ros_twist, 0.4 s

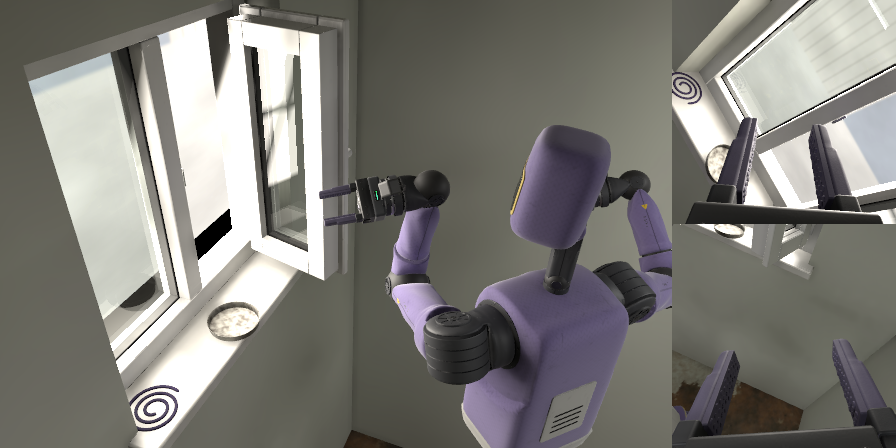R 327 -270 1625, 47 83 -30, 86 -36 36, 68. L 277 267 1762, 26 96 -13, 72 -10 69, 38. Camera -460 556 2233, 78 -32 -54, -38 -92 -1

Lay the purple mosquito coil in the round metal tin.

right_twist: {linear: {x: 0.000, y: 0.001, z: 0.000}, angular: {x: 0.00, y: 0.00, z: 0.00}}
right_gripper: {position: 0.068}
left_twist: {linear: {x: -0.048, y: 0.197, z: -0.030}, angular: {x: -0.26, y: 0.65, z: -0.12}}
left_gripper: {position: 0.038}
